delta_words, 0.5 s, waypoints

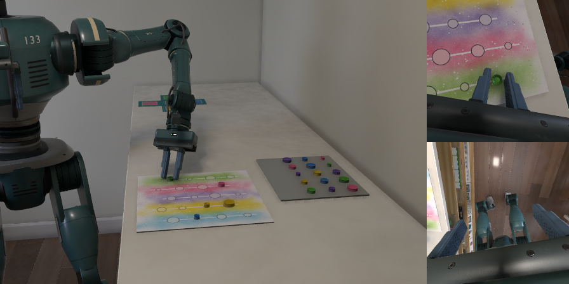R -446 229 880, 0 100 0, -90 0 -44, 110. L -118 490 1151, -14 82 -56, -97 1 26, 24. Base. Camera 510, 0 33 95, 100 0 0

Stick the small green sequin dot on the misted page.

R right 0 L up 12 tipaway 0 B500500500
